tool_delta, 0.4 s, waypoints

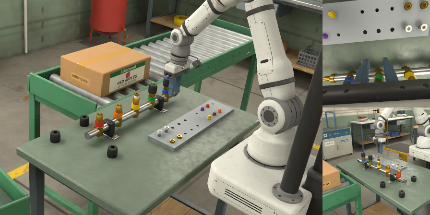R 140 728 1603, 0 100 0, -59 -1 -81, 28. Base. Camera 866, 6 45 89, 99 -12 0

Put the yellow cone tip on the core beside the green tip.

R597395555500500500500
